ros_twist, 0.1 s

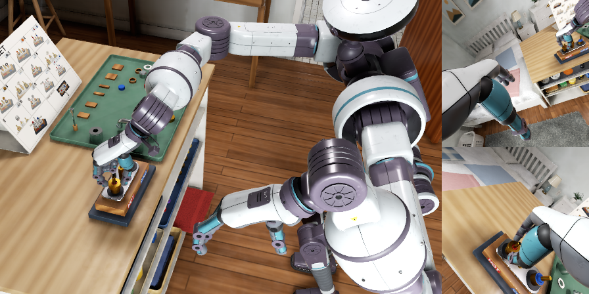R 796 308 949, 0 -1 -100, 98 20 0, 17, tips 21 33 154, 23 85 155, 9 55 87. L 451 679 1229, 1 0 -100, -100 0 -1, 119, tips 21 14 152, 30 -130 154, 6 -130 154. Camera 505 1172 1927, 0 -73 -68, -100 -6 6

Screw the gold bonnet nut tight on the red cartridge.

right_twist: {linear: {x: 0.000, y: 0.001, z: 0.000}, angular: {x: 0.00, y: 0.00, z: 0.00}}
right_gripper: {position: 0.021}
right_thumb: {thumb_x: -0.051, thumb_y: 0.011, thumb_z: -0.005}
right_index: {index_x: 0.047, index_y: -0.008, index_z: -0.005}
right_middle: {middle_x: 0.000, middle_y: 0.000, middle_z: 0.000}
left_twist: {linear: {x: 0.000, y: 0.000, z: 0.000}, angular: {x: 0.00, y: 0.00, z: 0.00}}
left_gripper: {position: 0.119}
left_thumb: {thumb_x: 0.000, thumb_y: 0.000, thumb_z: 0.000}
left_index: {index_x: 0.000, index_y: 0.000, index_z: 0.000}
left_middle: {middle_x: 0.000, middle_y: 0.000, middle_z: 0.000}
